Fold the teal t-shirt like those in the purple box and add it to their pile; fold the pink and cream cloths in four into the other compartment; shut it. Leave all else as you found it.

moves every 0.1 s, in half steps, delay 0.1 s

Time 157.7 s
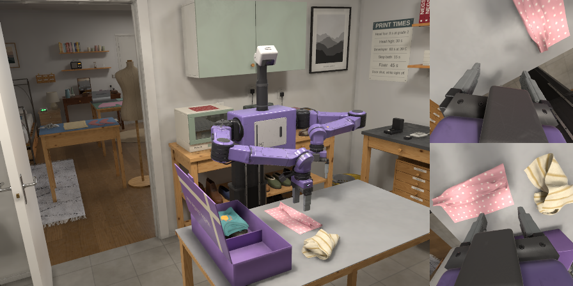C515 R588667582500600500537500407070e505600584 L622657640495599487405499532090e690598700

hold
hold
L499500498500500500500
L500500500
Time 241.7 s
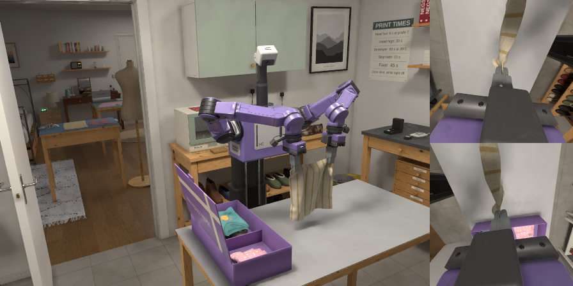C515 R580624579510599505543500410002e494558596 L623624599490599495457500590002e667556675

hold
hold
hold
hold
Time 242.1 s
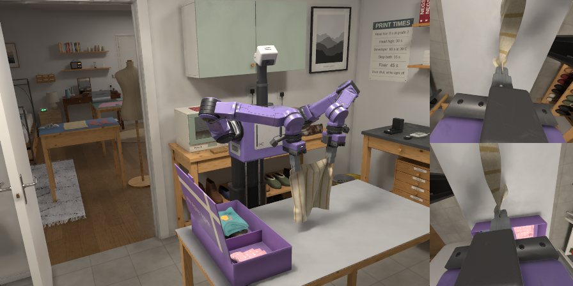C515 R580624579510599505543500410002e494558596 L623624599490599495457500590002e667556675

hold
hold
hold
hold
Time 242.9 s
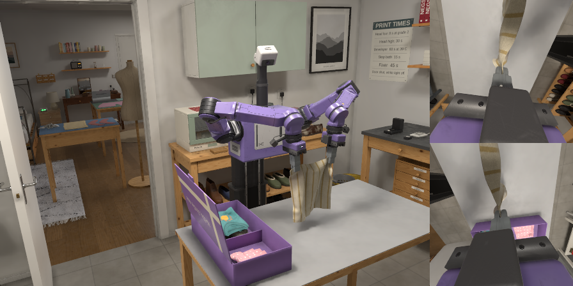C515 R580624579510599505543500410002e494558596 L623624599490599495457500590002e667556675

hold
hold
hold
hold
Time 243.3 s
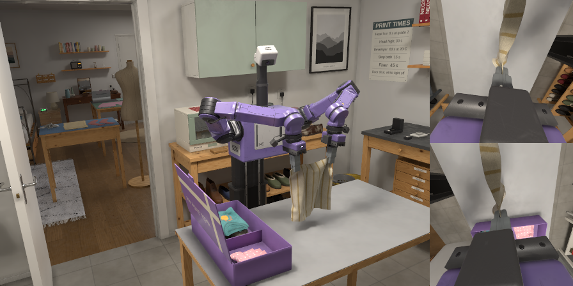C515 R580624579510599505543500410002e494558596 L623624599490599495457500590002e667556675

hold
hold
hold
hold
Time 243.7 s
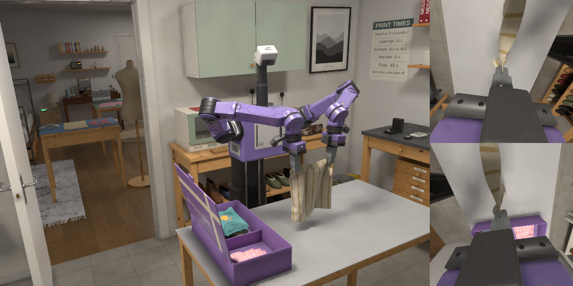C515 R580624579510599505543500410002e494558596 L623624599490599495457500590002e667556675

hold
hold
hold
hold
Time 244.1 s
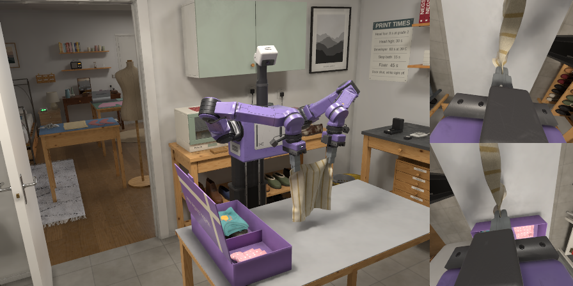C515 R580624579510599505543500410002e494558596 L623624599490599495457500590002e667556675

hold
hold
hold
hold
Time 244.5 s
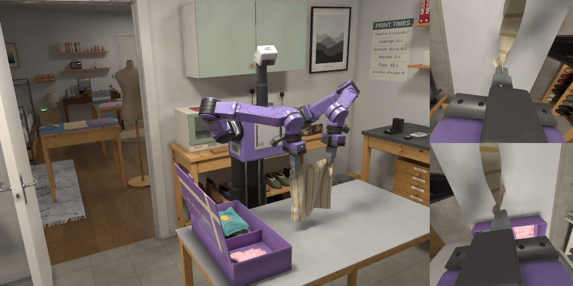C515 R580624579510599505543500410002e494558596 L623624599490599495457500590002e667556675

hold
hold
hold
hold
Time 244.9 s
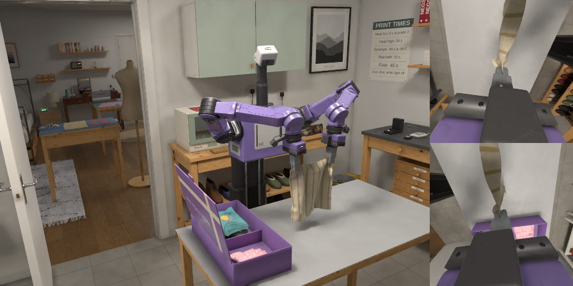C515 R580624579510599505543500410002e494558596 L623624599490599495457500590002e667556675

hold
hold
hold
hold
hold
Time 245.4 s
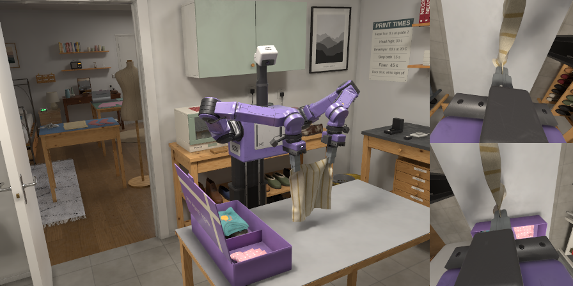C515 R580624579510599505543500410002e494558596 L623624599490599495457500590002e667556675

hold
R496504511498500501490 L498502510501500497500
R494508520499500503500 L494506520502500495500e502498504
R491510528e492500501 L491510530503500492500
R489510534499500503500e492500501 L491510535505500491500
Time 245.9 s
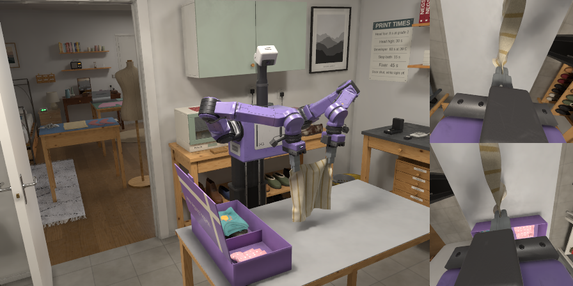C515 R579625581509600504543500410002e493558597 L622625601493600496457500590002e667556676

R489510534499500503500e490500502 L491512535505500491500
R488510532497500503500 L491512535507500490500
R488510532 L493512534505500491500
R488512532499500503500 L493510534505502491500
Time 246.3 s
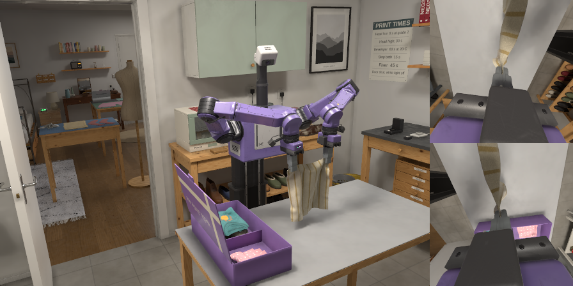C515 R578626586507600503543499410002e492557597 L621626606497600498457500590002e666554677

R489512534500500504500 L491510535505500491500
R489512534 L491510535505500491500
R490510533500500504500 L491512535505500491500
R489512534499500503500 L491512535505500491500
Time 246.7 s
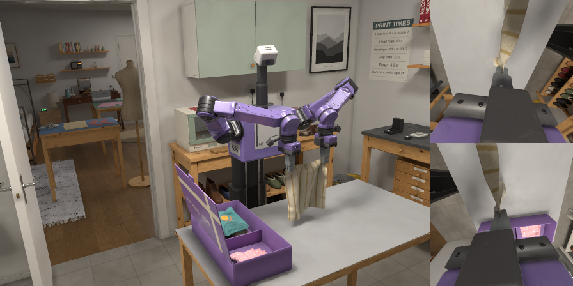C515 R576628592505600503543500410002e491556598 L620628612502600501457500590002e665552678

R488510532497500503500 L491512535505500491500
R488510532 L492510532505500491500
R492506521499500503500 L495506524
R495504513 L498504514
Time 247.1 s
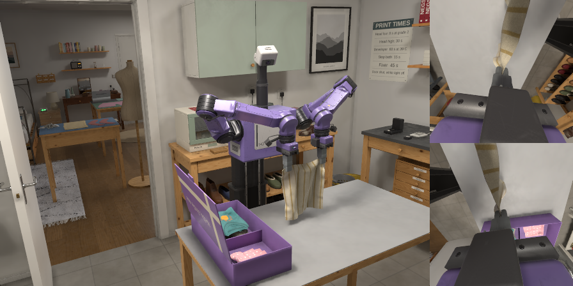C515 R575630597504600501543499410002e491555599 L618630617507600503457500590002e664550679

hold
hold
hold
R500500500
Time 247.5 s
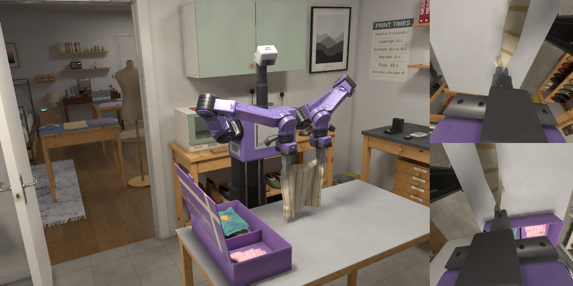C515 R574630597503600502543500410002e491555599 L618630618507600503457500590002e664550679

hold
hold
hold
hold
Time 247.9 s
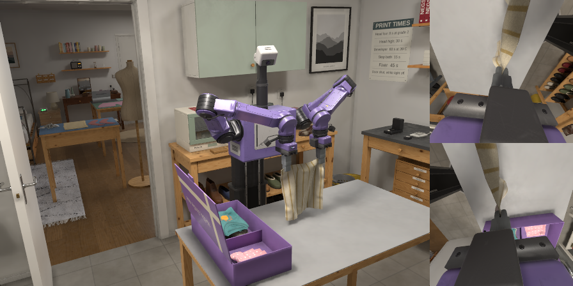C515 R574630597503600502543500410002e491555599 L618630618507600503457500590002e664550679

hold
hold
hold
hold
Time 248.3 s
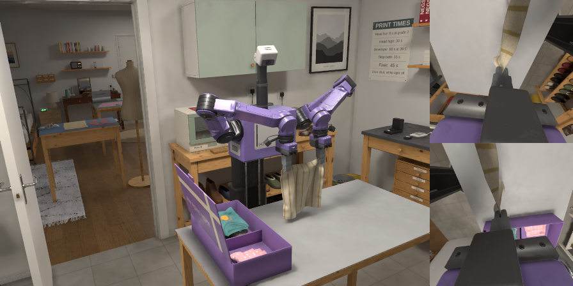C515 R574630597503600502543500410002e491555599 L618630618507600503457500590002e664550679

hold
hold
hold
hold
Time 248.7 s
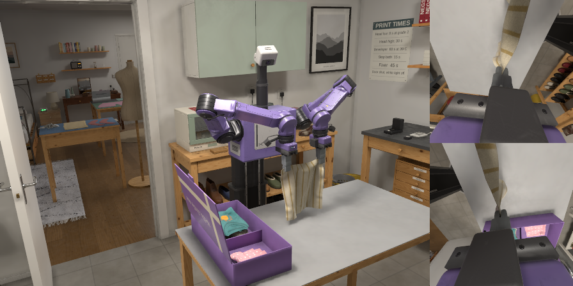C515 R574630597503600502543500410002e491555599 L618630618507600503457500590002e664550679

hold
hold
hold
hold
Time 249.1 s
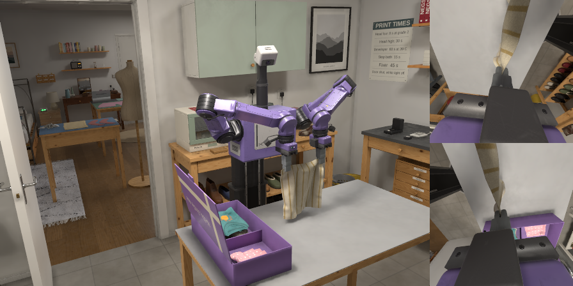C515 R574630597503600502543500410002e491555599 L618630618507600503457500590002e664550679

hold
hold
hold
hold
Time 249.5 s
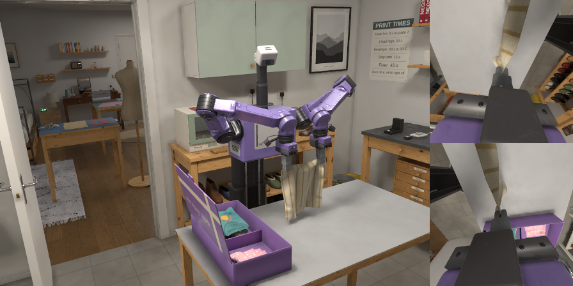C515 R574630597503600502543500410002e491555599 L618630618507600503457500590002e664550679

hold
hold
hold
hold
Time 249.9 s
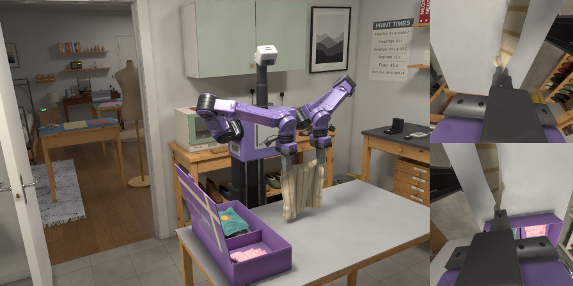C515 R574630597503600502543500410002e491555599 L618630618507600503457500590002e664550679

hold
hold
hold
hold
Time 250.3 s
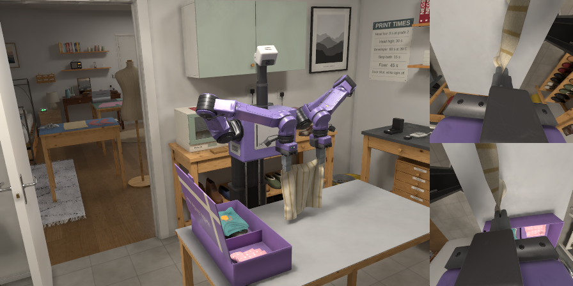C515 R574630597503600502543500410002e491555599 L618630618507600503457500590002e664550679

hold
hold
hold
hold
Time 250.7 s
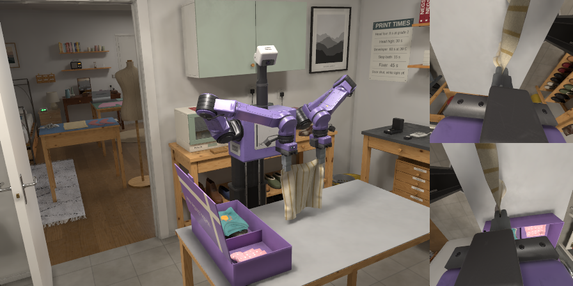C515 R574630597503600502543500410002e491555599 L618630618507600503457500590002e664550679

hold
hold
hold
hold
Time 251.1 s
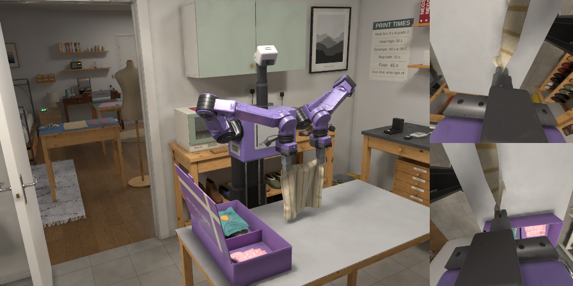C515 R574630597503600502543500410002e491555599 L618630618507600503457500590002e664550679

hold
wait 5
R497500499 L503500501
R495500498 L505500502
R492500497 L507500506
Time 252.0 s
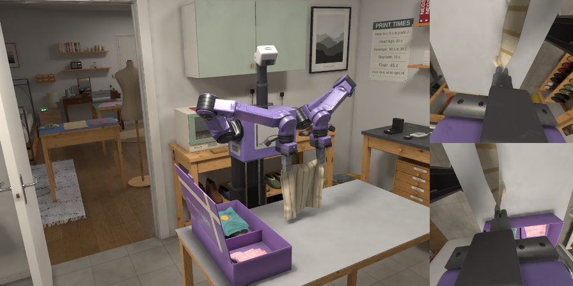C515 R574630597503600502543500410002e491555599 L619630618507600503457500590002e664550679

R491500495 L509500505
R491500495 L509500505
R491500495e489508496 L509500505
Le508506503
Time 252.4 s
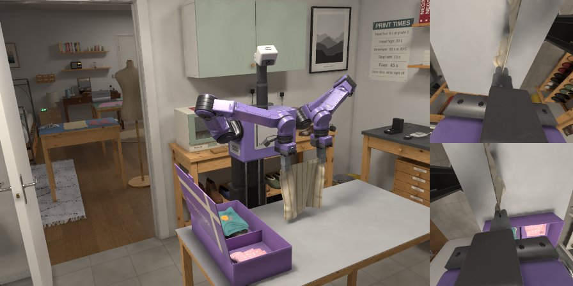C515 R573630597504600502543500410002e489555599 L620630618507600503457500590002e665550680

hold
L505500502
hold
hold
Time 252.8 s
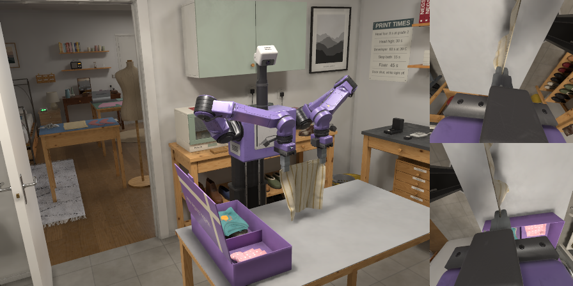C515 R573630596504600502543500410002e489556599 L620630619507600503457500590002e665551680

hold
hold
hold
hold
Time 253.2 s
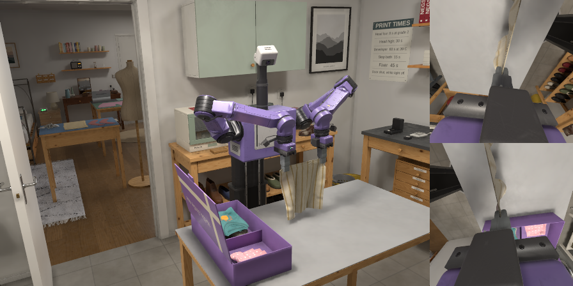C515 R573630596504600502543500410002e489556599 L620630619507600503457500590002e666551680

hold
hold
hold
hold
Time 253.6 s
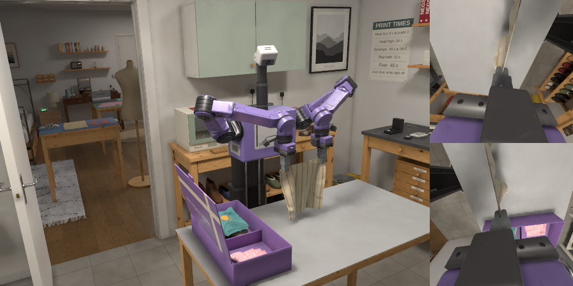C515 R573630596504600502543500410002e489556599 L620630619507600503457500590002e666551680

hold
hold
hold
hold
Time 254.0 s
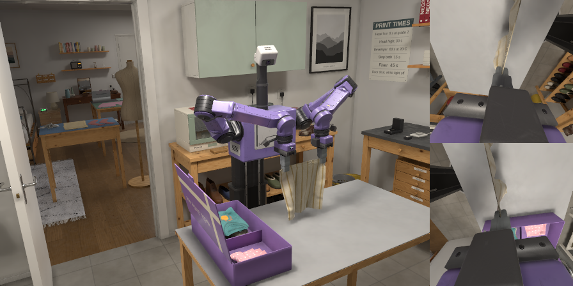C515 R573630596504600502543500410002e489556599 L620630619507600503457500590002e666551680

hold
R499506494 L503508497
R506514489 L504516489
R510522483 L507524482
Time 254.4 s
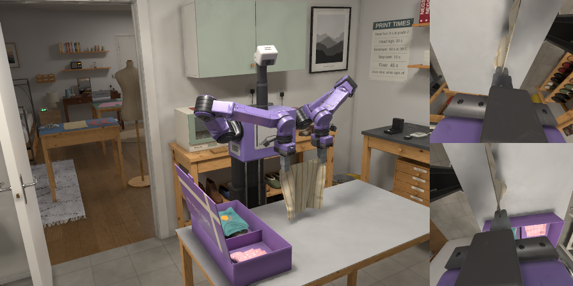C515 R573631596504600502543500410002e489556599 L620631618507600503457500590002e665551680

R514528476 L511528475
R516532471 L515532469
R519534463 L519534463
R522536455 L523538457
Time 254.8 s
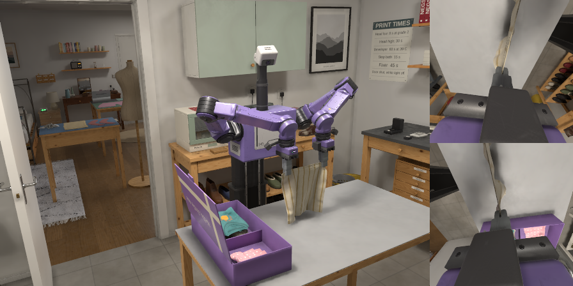C515 R575635593503600502543500410002e493558597 L622635614507600504457500590002e665553676

R526540449 L527540448
R528542444 L528542446e500534461
R529544441e534532478 L529544443e499538459
R529546441e534536478 L529544443e497540460
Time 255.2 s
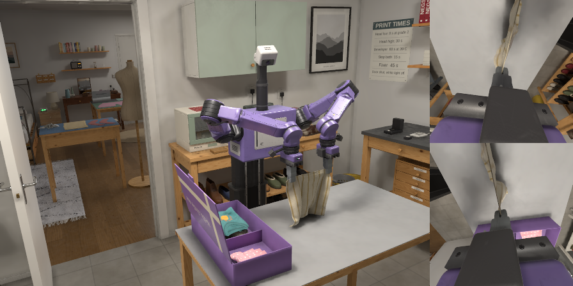C515 R579641585503600502543501410002e498562593 L625641607507600504457500590002e664558670

R528546444e535536480 L529546443e496540460
R528548444e538536481 L529548443e493540459
R528550444e538536483 L528550444e493542459
R528550444e538538483 L530552445
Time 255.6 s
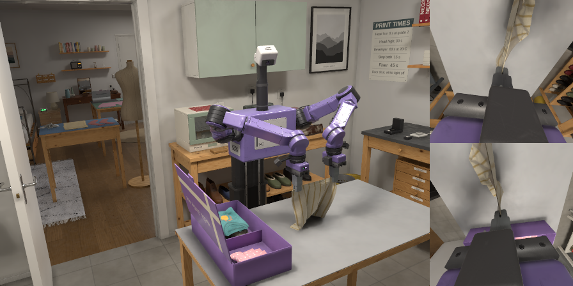C515 R583648576503600502543501410002e504568590 L629648598507600504457500590002e663564664

R528550444 L528550446
R526548445 L527548448
R526546449 L526546449
R523544453 L525544452
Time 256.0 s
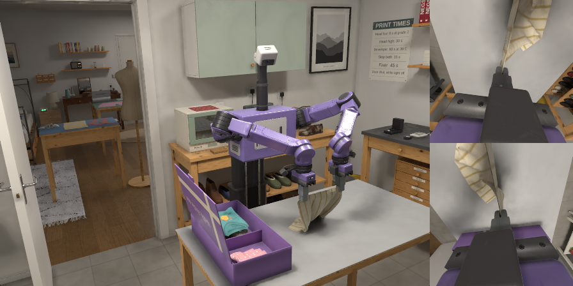C515 R588657566503600502543501410002e510574588 L634657588507600504457500590002e661571658

R522540455 L522540455
R521538458 L521538458
R519536459 L520536461
R518534461 L521534462
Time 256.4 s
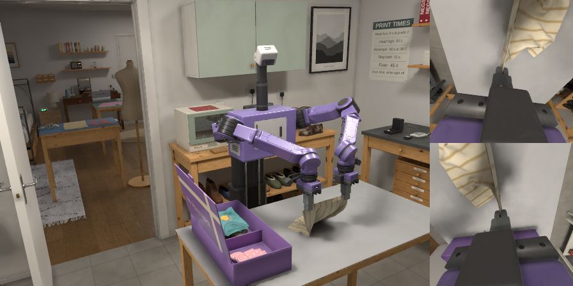C515 R591662560503600502543500410002e516579587 L637662582507600504457500590002e659577653

R517530464 L520532465
R516530467 L518530468
R515526469 L516526471
L511520480
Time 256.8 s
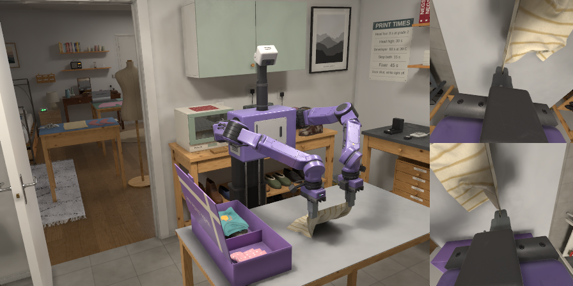C515 R594668554503600502543500410002e520583586 L640668576507600504457500590002e656582650

R506510489
hold
hold
hold
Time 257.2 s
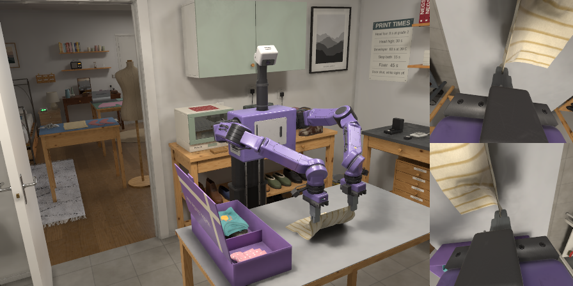C515 R594669553503600502543500410002e522585587 L641669574507600503457500590002e655584649

hold
R498498501498500501500e492504497 L498498501499500498500e503504501
R494494511494500496500e479490496 L494494511494500496500
R488490523489500494500e463478497 L490490522489500494500
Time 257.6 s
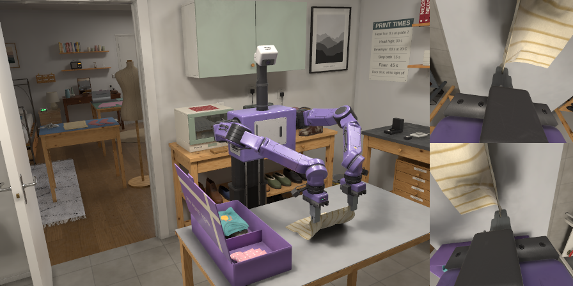C515 R594669553503600501543500410002e521585586 L641669574508600503457501590002e656584649

R482488532483500492500 L486488532483500492500
R479488538481500491500 L482488539483500490500
R478490540481500491500 L478490540483500490500
R480494539483500490500 L480494539483500490500
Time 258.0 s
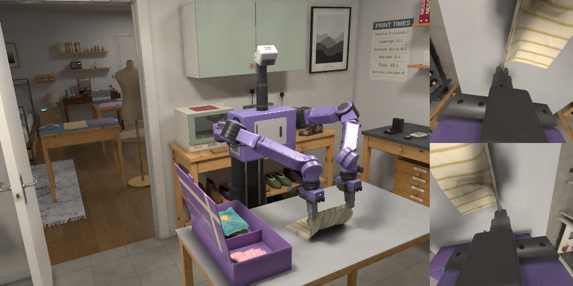C515 R592667557507599492543490410002e514579586 L638667579512599494457510590002e660577654

R480498539483500490500 L480498539481500491500
R481500537480500489500 L481500541479500492500
R482504539478500490500 L479504542478500490500e507464525
R483506540477500488500 L482506543477500488500
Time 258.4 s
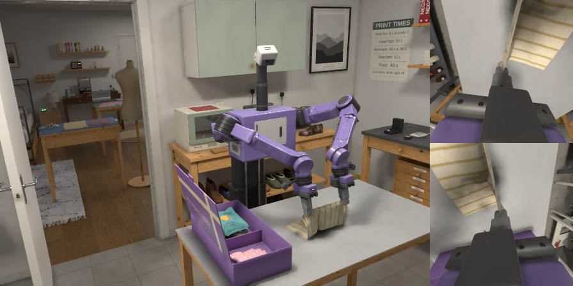C515 R589667563513597482542478412002e509573588 L635667585517597484458522588002e661570658

R483510540477500488500e484478507 L482510543477500488500
R482512539477500488500e485482506 L482512543477500488500
R482514539477500488500 L481516541477500488500
R482518539475500487500 L481518541476500486500
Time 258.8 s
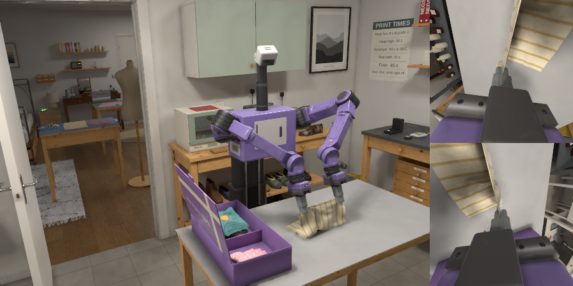C515 R586669570519593468540463416002e507570589 L632669593524592470460537584002e660565660

R482524539475500487500 L483524540476500486500
R484530538475500487500 L483528540475500487500
R485532535475500487500 L484534538475500487500e484512479
R486534532474500485500 L486536537473500488500
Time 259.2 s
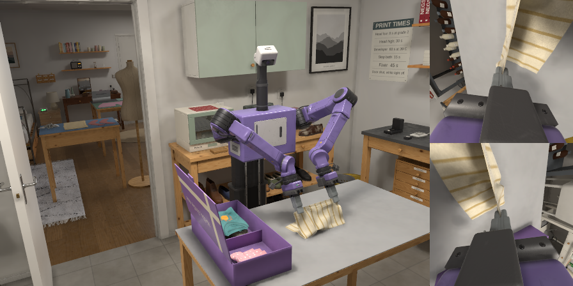C515 R584672576524587457537451421002e508571589 L630672598529587459463549579002e657564658

R489534529474500485500 L486536532475500487500
R489536529476500486500 L485536531475500489500
R490536526477500488500 L487536530477500488500
R491538524480500489500e520558487 L488536527478500490500
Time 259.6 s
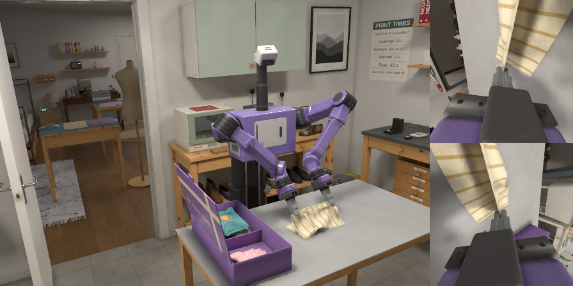C515 R582678580530578446534438429002e511577587 L628678604534578448466562571002e654569654

R492538521478500490500 L491536524478500490500
R493536518480500489500 L492536521480500489500
R494534516483500490500 L491534519483500492500
R494532516486500493500 L492532517486500493500
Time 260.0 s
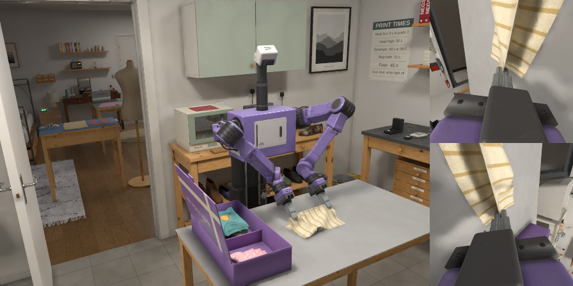C515 R581684584534570437530429437002e514586585 L626684608538570440470571563002e650576648

R495530513489500494500 L493530514489500494500
R494526511491500495500 L495526513491500495500
R497518508 L498518510
L498510505
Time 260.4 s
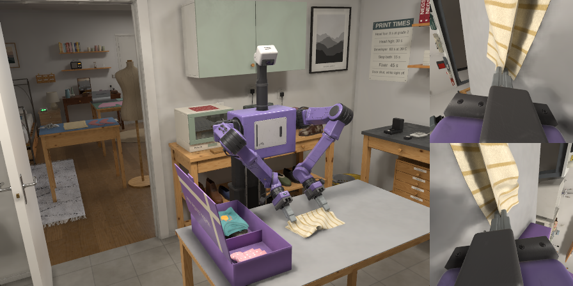C515 R580688586536565433528424441002e516593585 L625688610540565435472576559002e648582645

hold
hold
hold
R498502505495500498500 L498502505495500498500
